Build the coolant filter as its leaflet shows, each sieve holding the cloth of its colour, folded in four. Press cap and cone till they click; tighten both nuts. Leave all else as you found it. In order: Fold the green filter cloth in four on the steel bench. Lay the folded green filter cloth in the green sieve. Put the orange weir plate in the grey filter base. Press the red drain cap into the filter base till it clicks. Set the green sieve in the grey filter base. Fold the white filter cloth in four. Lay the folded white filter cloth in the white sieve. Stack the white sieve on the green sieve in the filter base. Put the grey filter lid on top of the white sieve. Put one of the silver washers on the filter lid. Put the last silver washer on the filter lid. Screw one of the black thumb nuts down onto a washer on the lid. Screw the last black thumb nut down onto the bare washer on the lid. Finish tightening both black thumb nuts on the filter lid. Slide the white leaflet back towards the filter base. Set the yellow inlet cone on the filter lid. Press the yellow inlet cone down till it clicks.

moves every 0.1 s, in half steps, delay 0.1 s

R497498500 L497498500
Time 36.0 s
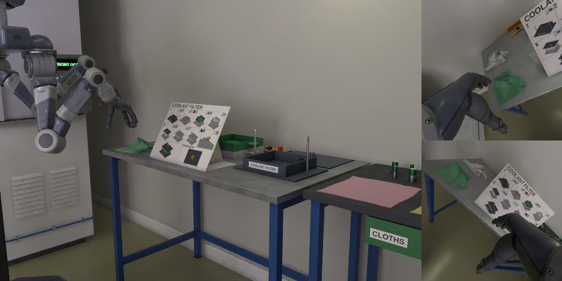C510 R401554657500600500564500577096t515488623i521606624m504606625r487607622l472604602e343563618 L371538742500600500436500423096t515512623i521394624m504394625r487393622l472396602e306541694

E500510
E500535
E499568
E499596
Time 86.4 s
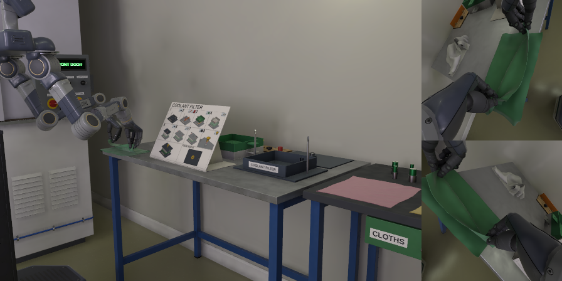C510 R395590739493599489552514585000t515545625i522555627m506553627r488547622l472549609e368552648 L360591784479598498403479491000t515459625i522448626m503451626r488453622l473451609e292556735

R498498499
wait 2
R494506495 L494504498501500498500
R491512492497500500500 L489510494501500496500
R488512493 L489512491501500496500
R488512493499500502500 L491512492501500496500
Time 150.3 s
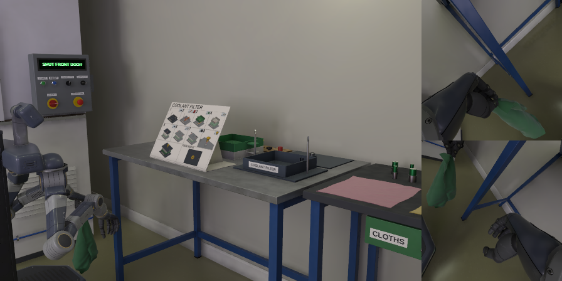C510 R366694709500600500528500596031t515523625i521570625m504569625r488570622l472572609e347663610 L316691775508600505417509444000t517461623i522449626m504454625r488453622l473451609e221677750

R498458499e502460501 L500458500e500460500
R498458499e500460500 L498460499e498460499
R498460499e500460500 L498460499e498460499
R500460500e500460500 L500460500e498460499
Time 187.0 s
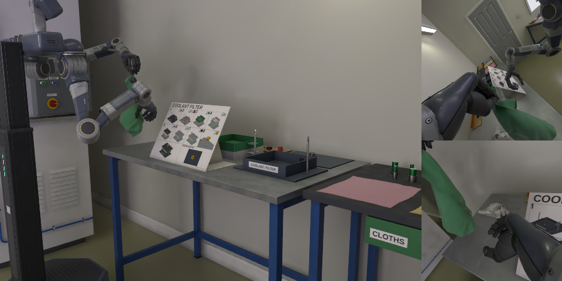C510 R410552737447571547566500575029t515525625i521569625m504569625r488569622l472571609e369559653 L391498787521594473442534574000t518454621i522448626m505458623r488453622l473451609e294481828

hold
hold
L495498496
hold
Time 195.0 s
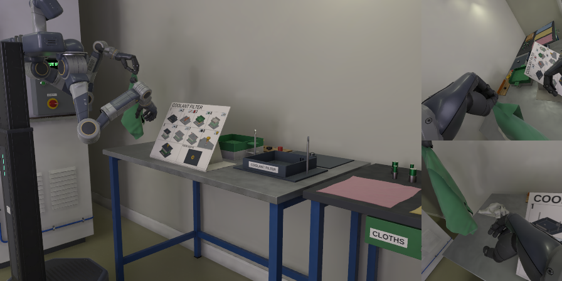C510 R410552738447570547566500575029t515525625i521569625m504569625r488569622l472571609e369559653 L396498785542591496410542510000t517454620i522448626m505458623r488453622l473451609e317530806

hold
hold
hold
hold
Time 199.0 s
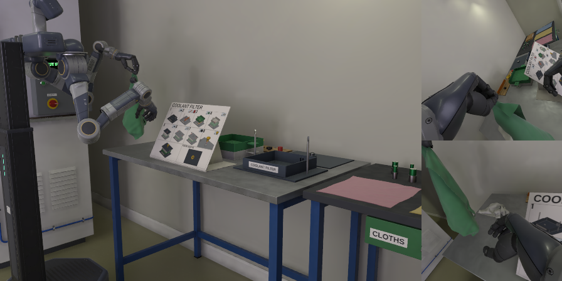C510 R410552738447570547566500575029t515525625i521569625m504569625r488569622l472571609e369559653 L396498785542591496410542510000t517454620i522448626m505458623r488453622l473451609e317530806

hold
hold
hold
hold
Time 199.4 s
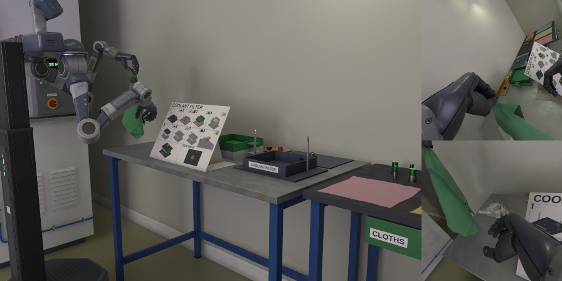C510 R410552738447570547566500575029t515525625i521569625m504569625r488569622l472571609e369559653 L396498785542591496410542510000t517454620i522448626m505458623r488453622l473451609e317530806

hold
hold
hold
Re497506516
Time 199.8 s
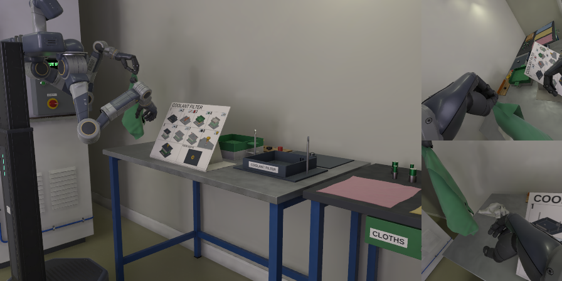C510 R410552738447570547566500575029t515525625i521569625m504569625r488569622l472571609e369559653 L396498785542591496410542510000t517454620i522448626m505458623r488453622l473451609e317530806

R497498500e491516539
Re489520548
Re490516546
Re491512542
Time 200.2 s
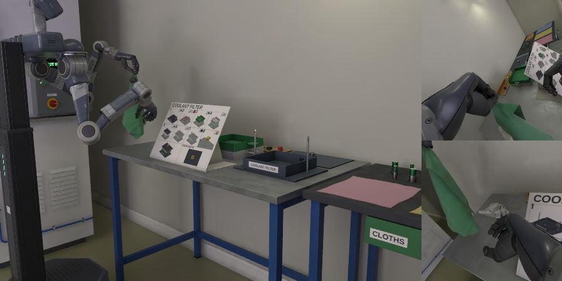C510 R411552738447570547566500575029t515525625i521569625m504569625r488569622l472571609e367562662 L396498785542591496410542510000t517454620i522448626m505458623r488453622l473451609e317530806

Re492510538
Re493510536
Re495508535
Re496506530
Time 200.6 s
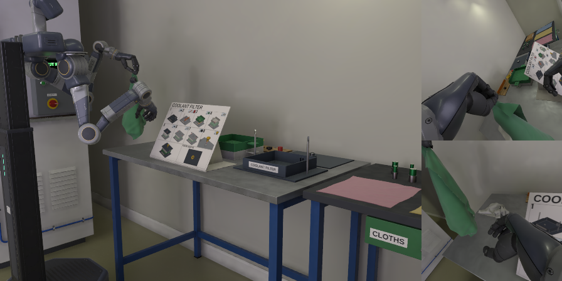C510 R410552738447570547566500575029t515525625i521569625m504569625r488569622l472571609e365564669 L396498785542591496410542510000t517454620i522448626m505458623r488453622l473451609e317530806

Re497504529
Re497504529
Re497502526
R496496502502504501500t500503499m500499500r500499500l500499500
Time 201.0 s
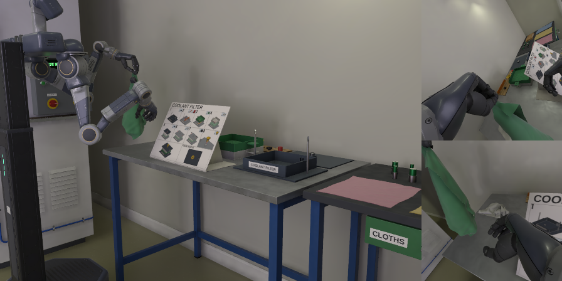C510 R410552738447570547566500575029t515525625i521569625m504569625r488569622l472571609e364565675 L396498785542591496410542510000t517454620i522448626m505458623r488453622l473451609e317530806

R490486510506516502500t500508498i500497499m500498499
R484476516510526503500t500502500i500499500m500499500
R483472517513530503500t500506499i500497500m500498500
R485472518513530503500t500496501i500501501m500500501
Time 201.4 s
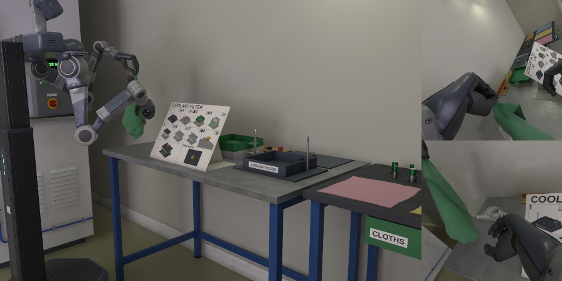C510 R409548741453567558576498565024t515529624i521567625m504568625r488568622l472570609e359566678 L396498785542591496410542510000t517454620i522448626m505458623r488453622l473451609e317530806

R483472520512530505500
R483474520512530505500
R483474520513530503500
R485472518513530503500m500500499
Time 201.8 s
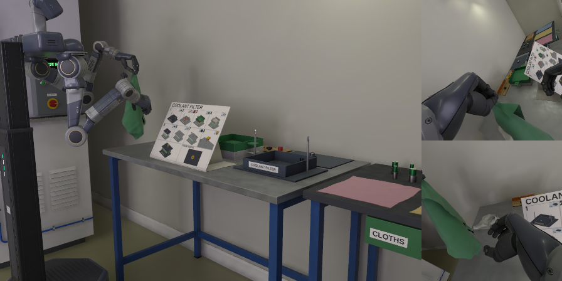C510 R406542746466559573589495545027t515526624i521568626m504568626r488568622l472570609e347567679 L396498785542591496410542510000t517454620i522448626m505458623r488453622l473451609e317530806

R483472517513530506500
R482474519513530506500
R483474520513530503500
R483474520513530503500
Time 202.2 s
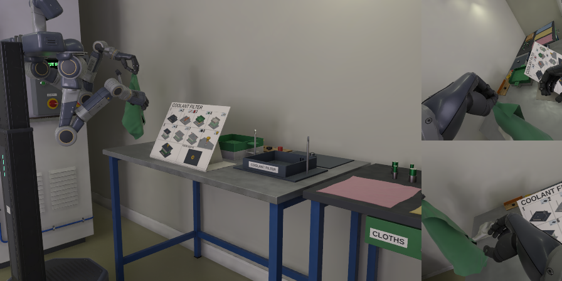C510 R404536751482551584597495523027t515526624i521568626m504568625r488568622l472570609e336566678 L396498785542591496410542510000t517454620i522448626m505458623r488453622l473451609e317530806

R483474520512530505500
R483474520512530505500
R483474520513530503500
R483474520513530503500e510502482
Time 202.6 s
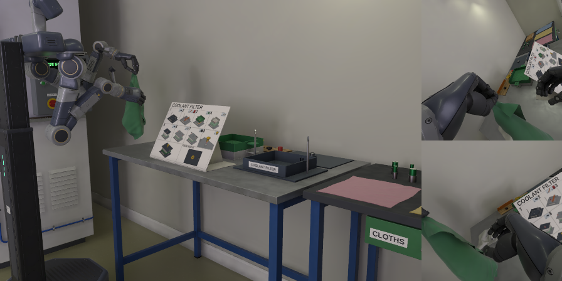C510 R401530756501542591600497500027t515526624i521568626m504568625r488568622l472570609e328564675 L396498786542591496410542510000t517454620i522448626m505458623r488453622l473451609e317530806

R483474520512530505500e535508490
R487474523510526503500e560512503
R489478529507514501500e584516515
R492482535e603512523
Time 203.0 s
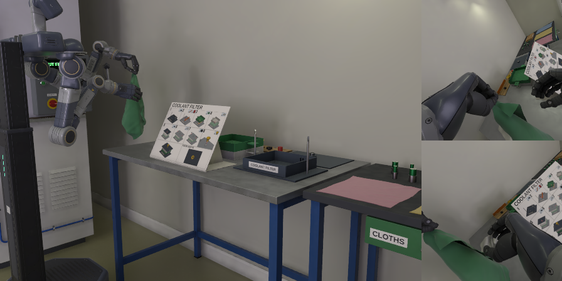C510 R398524761518535592598500481027t515526624i521568626m504568625r488568622l472570609e334565673 L396498785542591496410542510000t517454620i522448626m505458623r488453622l473451609e317530806

R492484538
R491486536
R491486536
R490486531e571486540
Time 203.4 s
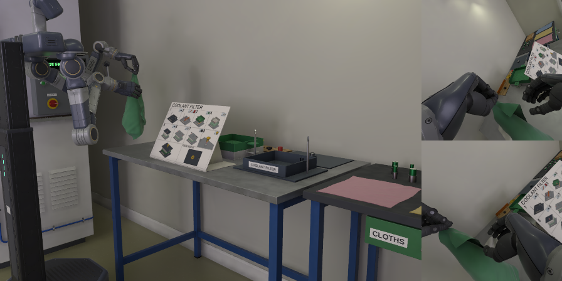C510 R397521771519534592598500480027t515526624i521568626m504568625r488568622l472570609e362566681 L396498786542591496410542510000t517454620i522448626m505458623r488453622l473451609e317530806

R494490516e534492525
hold
hold
L497498497
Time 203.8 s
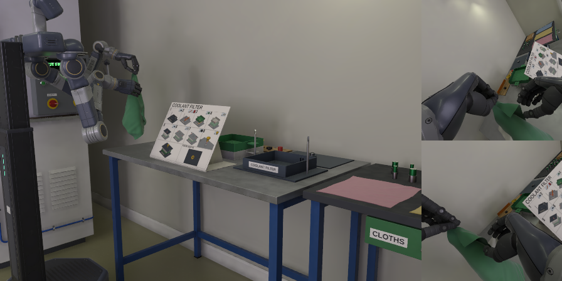C510 R396520773518534592598500480027t515526624i521568626m504568625r488568622l472570609e366565684 L396498786542591496410542510000t517454620i522448626m505458623r488453622l473451609e317530806

R497500497
hold
hold
hold
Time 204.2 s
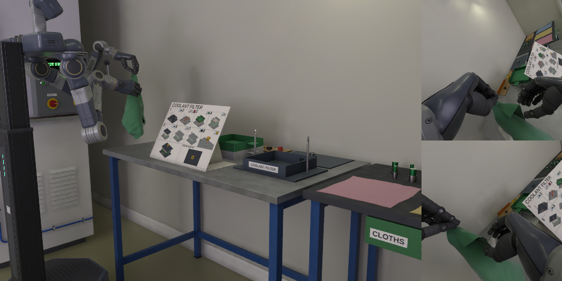C510 R396520773518534592598500480027t515526624i521568626m504568625r488568622l472570609e366565684 L396498786542591496410542510000t517454620i522448626m505458623r488453622l473451609e317530806

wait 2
R502500504
R508500509
R508500512
R508500512
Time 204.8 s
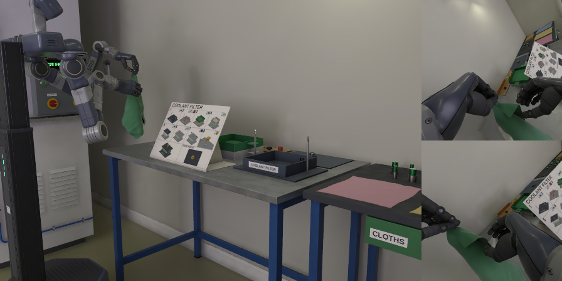C510 R397520774518534592598500480027t515526624i521568626m504568625r488568622l472570609e367565684 L396498786542591496410542510000t517454620i522448626m505458623r488453622l473451609e317530806

R508500512
R508500512
R507500511
R508500509
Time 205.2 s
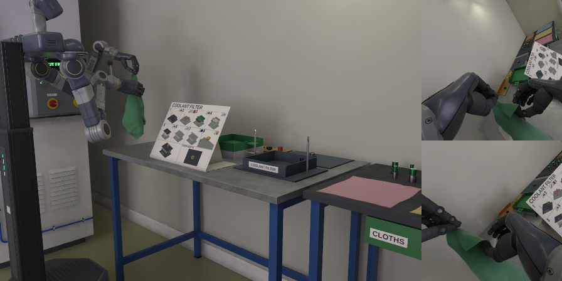C510 R400520778518534592598500480027t515526624i521568626m504568625r488568622l472570609e370563686 L396498786542591496410542510000t517454620i522448626m505458623r488453622l473451609e317530806

R510502510
R507502511
R503500505
hold
